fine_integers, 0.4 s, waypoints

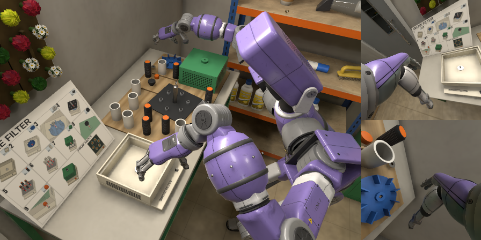R 435 -776 118, -6 -60 -80, 100 -9 -1, 96, tips 15 -12 123, 24 105 124, 6 106 125, -10 40 66. L 512 161 278, 0 0 -100, -100 0 0, 96, tips 15 12 123, 21 -106 124, 4 -106 125, -13 -107 122. Base. Camera 536 566 882, -11 -69 -72, -99 11 4
43539,-77607,11813,19446,17813,-6617,9600,1511,-1227,12300,2373,10540,12434,610,10630,12534,-1011,4009,6616,51221,16095,27756,22216,-22206,19,9600,1508,1203,12308,2107,-10567,12423,401,-10620,12530,-1251,-10690,12154,0,0,0

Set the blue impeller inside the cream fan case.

39309,-77007,11219,25588,16267,-2016,9600,1492,-1200,12307,2374,10542,12433,543,10631,12533,-1016,3994,6630,51242,16099,27758,22222,-22199,18,9600,1508,1203,12308,2107,-10567,12423,401,-10620,12530,-1251,-10690,12154,-24,-10,-2
